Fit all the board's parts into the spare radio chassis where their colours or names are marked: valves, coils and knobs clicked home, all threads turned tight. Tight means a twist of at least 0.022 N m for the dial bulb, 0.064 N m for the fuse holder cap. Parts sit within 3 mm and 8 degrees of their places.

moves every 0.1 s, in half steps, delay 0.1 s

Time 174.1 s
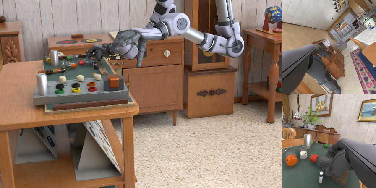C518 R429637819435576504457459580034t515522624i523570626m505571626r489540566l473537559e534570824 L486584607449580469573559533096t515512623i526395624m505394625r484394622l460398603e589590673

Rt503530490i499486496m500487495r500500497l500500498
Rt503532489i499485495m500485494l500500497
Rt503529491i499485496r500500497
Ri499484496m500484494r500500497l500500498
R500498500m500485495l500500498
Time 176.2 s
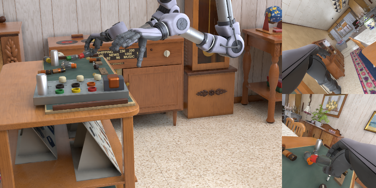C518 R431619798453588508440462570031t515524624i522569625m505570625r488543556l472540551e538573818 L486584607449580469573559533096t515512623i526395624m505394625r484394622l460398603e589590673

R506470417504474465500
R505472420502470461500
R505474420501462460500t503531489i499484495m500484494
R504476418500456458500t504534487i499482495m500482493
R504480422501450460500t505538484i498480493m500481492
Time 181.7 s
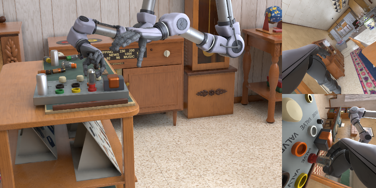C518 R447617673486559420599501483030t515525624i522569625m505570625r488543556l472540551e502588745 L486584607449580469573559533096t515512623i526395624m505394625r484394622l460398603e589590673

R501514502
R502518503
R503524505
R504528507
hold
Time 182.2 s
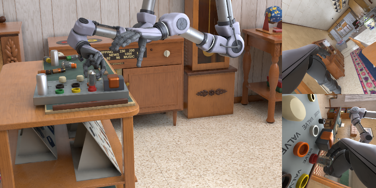C518 R447619673486558420599501484030t513525624i522569625m505570625r488543556l472540551e502588746 L486584607449580469573559533096t515512623i526395624m505394625r484394622l460398603e589590673

R505522504
hold
hold
R504512502
R503504501
R501496497504500500500
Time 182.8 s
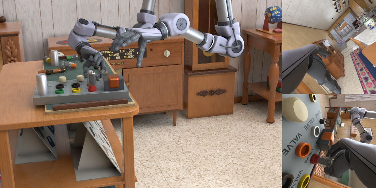C518 R447619673486558419599501483030t510525624i522568625m505570625r488543556l472540551e502588747 L486584607449580469573559533096t515512623i526395624m505394625r484394622l460398603e589590673

R499490498
hold
R501492497
hold
hold
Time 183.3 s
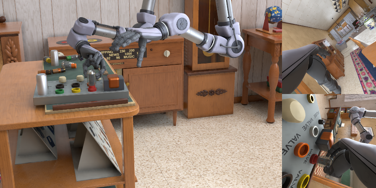C518 R447619673486560421599501483030t512524624i522568625m505570625r488543556l472540551e502588745 L486584607449580469573559533096t515512623i526395624m505394625r484394622l460398603e589591673

R500498500t502521494i499490498m500490497
R500500500t499500500i500499500m500499500
R500500500t500499500i500501500m500501500
hold
Rt500500499i500501500m500501500
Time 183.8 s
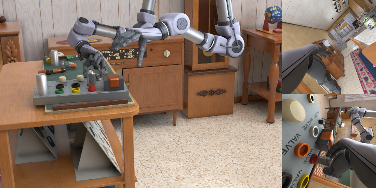C518 R447619673486559421599501483034t512522624i523570625m505571625r488543556l472540551e502588745 L486584607449580469573559533096t515512623i526395624m505394625r484394622l460398603e589590673

R500498500i500501500m500501500
R500482500t500496500i500505500m500505500
R500462500t501491500i501509499m500509499r500498505l500499504
R498446501t502491501i501508500m500508500r500499505l500499505
R499438503502502499500t502500500i500501500m500499500r500500506l500499506
R497438514507510496500i500496500r500499506l500499505
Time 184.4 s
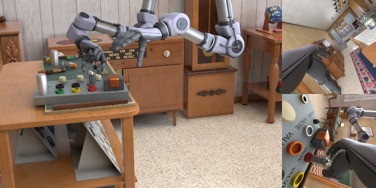C518 R447611673486559421599501483049t514514624i523578625m505579625r488541559l473539554e502588745 L486584607449580469573559533096t515512623i526395624m505394625r484394622l460398603e589590673

R493450527512520493500t501505500m500495500
R490472548520532488500i500498500l500499502
R487492564527542479500r500500502
R484500573528550473500t500501500r500500501l500500501
R479500576530554472500l500500501
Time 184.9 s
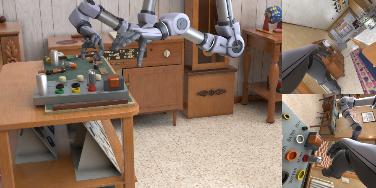C518 R445601684476572435592495460041t515518624i523575625m505575625r489540565l473538559e503589750 L486584607449580469573559533096t515512623i526395624m505394625r484394622l460398603e589590673

R480502575529552471500
R479504576528554469500
R479504576526554470500
R479504576527556472500
R479504574527556474500
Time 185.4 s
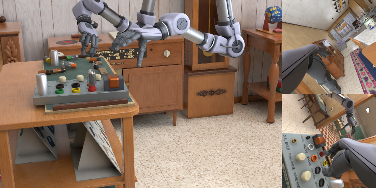C518 R439602706475592471558490419041t515519624i523575625m505575625r489540566l473538560e501591767 L486584607449580469573559533096t515512623i526395624m505394625r484394622l460398603e589590672

R478504572526556477500
R478506575525558480500
R477508577526560482500
R477508577526562484500
R477506577523562488500
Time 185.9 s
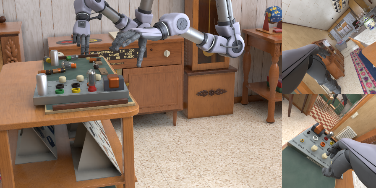C518 R434604728490599505506505400041t515519624i523575625m505575625r489540566l473538560e498589783 L486584607449580469573559533096t515512623i526395624m505394625r484394622l460398603e589590672

R478506579521562492500
R477508582520564495500
R477510585521564496500
R476510583519562500500
R475510586518566506500
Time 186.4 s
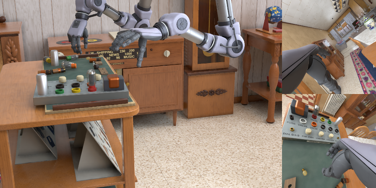C518 R428606751508596525451526417041t515519624i523575625m505575625r489540566l473538560e498584799 L486584607449580469573559533096t515512623i526395624m505394625r484394622l460398603e589590672

R478510586517566508500
R479510588516564511500
R478510591514564515500
R477510589512562520500
R476510594512564523500
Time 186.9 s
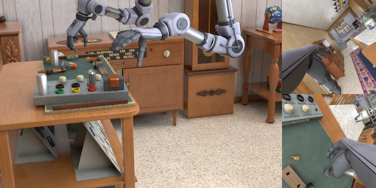C518 R422608775518593531411529465041t515519624i523575625m505575625r489540566l473538560e499576815 L486584607449580469573559533096t515512623i526395624m505394625r484394622l460398603e589590672

R478510598511562526500
R477510601512558530500
R477514605508556537500
R477514608506554541500
R477514612503552543500
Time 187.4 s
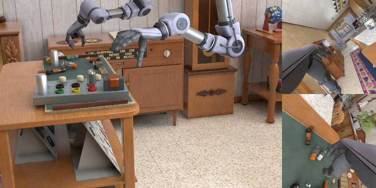C518 R416611802510595530402504522041t515519624i523575625m505575625r489540566l473538560e502564829 L486584607449580469573559533096t515512623i526395624m505394625r484394622l460398603e589590672

R477514612499548545500
R477516617496546547500
R477518620492544549500
R477516612489538547500
R481520603484534543500
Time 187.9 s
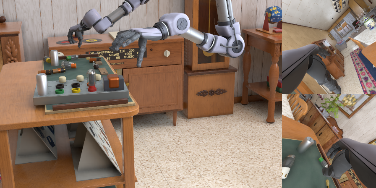C518 R408615833483594529429468562041t515519624i523575625m505575625r489540566l473538560e503550840 L486584607449580469573559533096t515512623i526395624m505394625r484394622l460398603e589590672

R484528585484526535500
R489536563488518526500
R495540534493512516500
R498540513
R500526500
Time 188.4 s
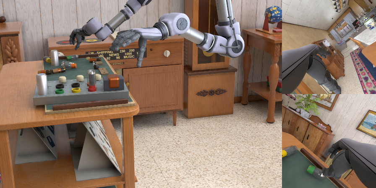C518 R403623853463590525454459579041t515519624i523575625m505575625r489540566l473538560e504554838 L486584607449580469573559533096t515512623i526395624m505394625r484394622l460398603e589590673

R502510499
hold
hold
hold
hold
hold
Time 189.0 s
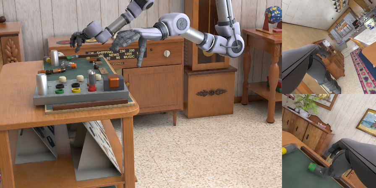C518 R403626853463589525455459579041t515519624i523575625m505575625r489540566l473538560e505558835 L486584607449580469573559533096t515512623i526395624m505394625r484394622l460398603e589590673

R501500497
hold
hold
hold
R498516501
R498532501
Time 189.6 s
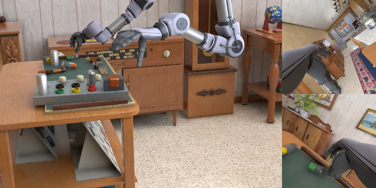C518 R403626853463589525455459579041t515519624i523575625m505575625r489540566l473538560e505558835 L486584607449580469573559533096t515512623i526395624m505394625r484394622l460398603e589590673

R499542498500502500500
R499544498t500501500i500499500m500498500
R499536498t500504500i500496500m500495500
R500526500
R500514500t500504500i500496500m500495500
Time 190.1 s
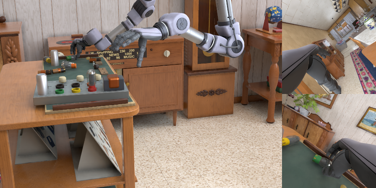C518 R403637853463590525456459580036t515521624i523573625m505572625r489540566l473538560e505568827 L486584607449580469573559533096t515512623i526395624m505394625r484394622l460398603e589590673

Rt500503500i500496500m500495500
Rt500503500i500496500m500495500
Rt500503500i500496500m500495500
Rt500503500i500501500m500501500
R500500500t501505499i500497499m500497499
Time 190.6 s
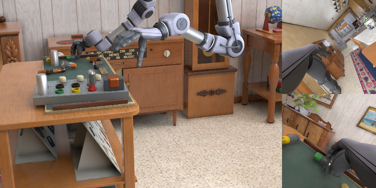C518 R403638853463589525456459580027t515525624i522568625m505565626r489540566l473538560e505569825 L486584607449580469573559533096t515512623i526395624m505394625r484394622l460398603e589590673

Rt502521494i499490497m500490496r500500498l500500498
Rt504534486i498481494m500481492r500500497
R500498500t504538483i498479493m500480490l500500497
R500484500i498479493m500479490r500500497
R500470500r500500497l500500498
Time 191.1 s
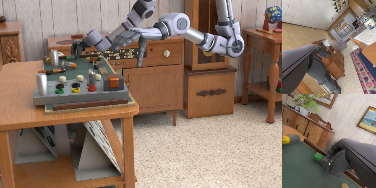C518 R403637853463590525456459580022t515528623i522566625m505565625r489540563l473538557e505569825 L486584607449580469573559533096t515512623i526395624m505394625r484394622l460398603e589590673

R498466501l500500498
R500470500501500497500r500500497l500500498
R500480500
R500492500500500500500r500501497l500501498
hold
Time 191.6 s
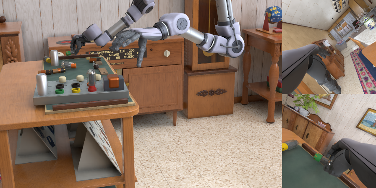C518 R403630853464590525455459580022t514529623i522566625m505565625r489540559l473538555e505563831 L486584607449580469573559533096t515512623i526395624m505394625r484394622l460398603e589590673

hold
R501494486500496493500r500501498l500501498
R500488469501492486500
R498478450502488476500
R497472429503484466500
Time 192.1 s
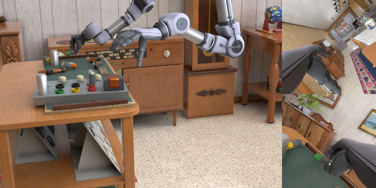C518 R404629849470592524449463578022t514529623i522566625m505565625r488542556l472539552e505562832 L486584607449580469573559533096t515512623i526395624m505394625r484394622l460398603e589590673

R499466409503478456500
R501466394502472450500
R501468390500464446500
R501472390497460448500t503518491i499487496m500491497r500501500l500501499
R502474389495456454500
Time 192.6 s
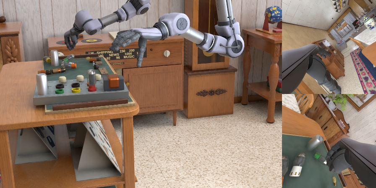C518 R405620822505597523420490560000t516549616i521556622m505550619r488542556l472539552e499563829 L486584607449580469573559533096t515512623i526395624m505394625r484394622l460398603e589590673

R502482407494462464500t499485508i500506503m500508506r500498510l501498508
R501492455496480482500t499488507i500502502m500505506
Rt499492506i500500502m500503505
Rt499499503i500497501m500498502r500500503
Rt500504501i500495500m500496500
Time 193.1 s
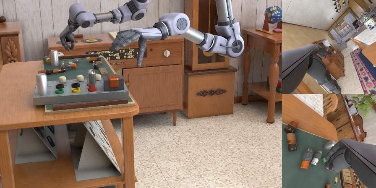C518 R406617807520595523409510541002t515539624i521558626m505554626r489540565l473538559e494570820 L486584607449580469573559533096t515512623i526395624m505394625r484394622l460398603e589590673

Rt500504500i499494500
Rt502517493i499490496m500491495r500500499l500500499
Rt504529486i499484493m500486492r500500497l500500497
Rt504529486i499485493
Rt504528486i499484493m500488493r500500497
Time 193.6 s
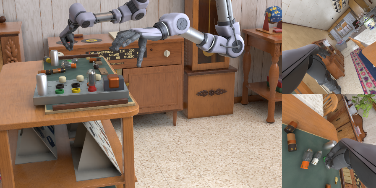C518 R406617807520595522409510541000t515545623i521553625m505548624r489540564l473538557e494570820 L486584607449580469573559533096t515512623i526395624m505394625r484394622l460398603e589590673

R500502504498502501500t503522489i499488495m500492495l500500499
R501504513491508505500t501505495i500500498m500503499r500500501l500500501
R502508527484514512500t500482500i501514501m500516501r500500503l500500502
R502514541475520517500t499473501i502518501m500526502r500500504l500500503
R503518547471526522500t499473502i501515500
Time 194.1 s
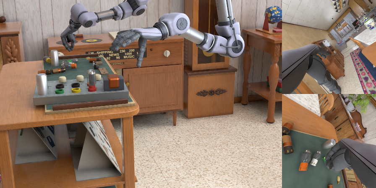C518 R406619811515598513412508547003t515540622i522560626m505557624r489540564l473537558e495564826 L486584607449580469573559533096t515512623i526395624m505394625r484394622l460398603e589590673

R503516547471528525500i501512500
R504518542472526524500
R504518542473526526500t500498500i500504500
R504518542476528529500m500500499
R504518542477528528500t500501500
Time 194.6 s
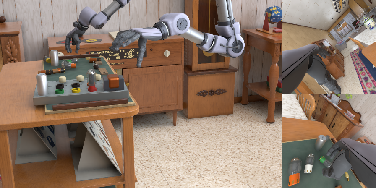C518 R406623822492599487425503566043t514518624i523576626m505575626r489540566l473538559e496540843 L486584607449580469573559533096t515512623i526395624m505394625r484394622l460398603e589590672

R505518539481526526500t501501501i500499500
R505516532485522521500
R505512520491514515500
R501504509495508508500
R499500503
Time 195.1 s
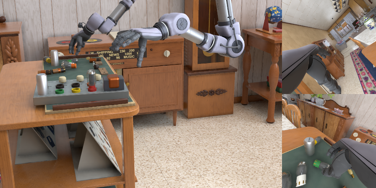C518 R406627830470593477439500579041t515519625i523575626m505575625r489540566l473538559e501539845 L486584607449580469573559533096t515512623i526395624m505394625r484394622l460398603e589590673

hold
hold
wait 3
R498500501
hold
hold
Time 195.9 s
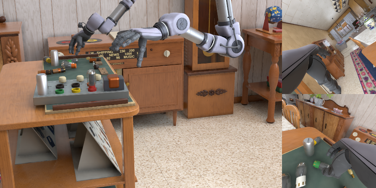C518 R406627830470592477439500580041t515519625i523575626m505575625r489540566l473538559e501539845 L486584607449580469573559533096t515512623i526395624m505394625r484394622l460398603e589590673

R500514500
R500530500502498499500
R502540499
R499540498502500499500t500502500i500497500m500499500
R499534498502500499500t500506500i499493500m500495500
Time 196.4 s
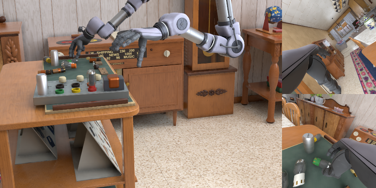C518 R406634830471593477439500579041t515519625i523574626m505575625r489540566l473538559e505549841 L486584607449580469573559533096t515512623i526395624m505394625r484394622l460398603e589590673

R501524497
R500514500t500505499i499493499m500495500
Rt500505499i499493499m500495500
Rt500505500i499494500m500495500
Rt500499500i500499500m500495500
